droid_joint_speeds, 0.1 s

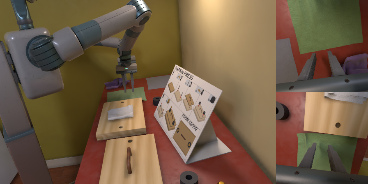R joints 106 6 -128 102 -78 50 28, 534 21 83, -2 4 -100, -85 52 4, 38. L joints 85 36 -98 89 86 -80 -67, 656 223 83, -1 1 -100, -86 52 2, 38. Torso joints 751. Base. Camera -73 -1126 565, 47 80 -36, 83 -54 -14

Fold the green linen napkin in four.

[0.06, -0.15, 0.02, 0.05, 0.02, 0.08, 0.17, 0.71, 0.00, 0.13, 0.04, 0.21, -0.03, -0.05, 0.08, 0.70, -0.008, 0.000, 0.000, 0.00]
